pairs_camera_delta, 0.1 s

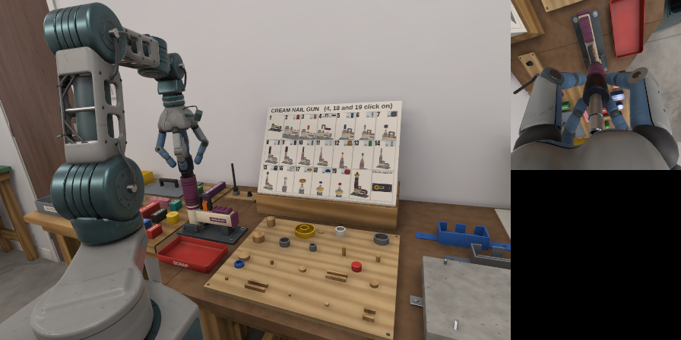R -208 -28 871, 10 94 31, -99 13 -5, 51, tips 0 -35 157, 36 0 157, 0 35 157, -35 0 158. Base. Camera 446, -11 -94 -31

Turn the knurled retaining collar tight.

position x=+0 y=+0 z=+0 rotation rx=-2.8 ry=-25.0 rz=-8.4 grip=-7 thumb thumb_x=+0 thumb_y=+4 thumb_z=+0 index index_x=-4 index_y=+0 index_z=+0 middle middle_x=+0 middle_y=-4 middle_z=+0 ring ring_x=+5 ring_y=+0 ring_z=-1
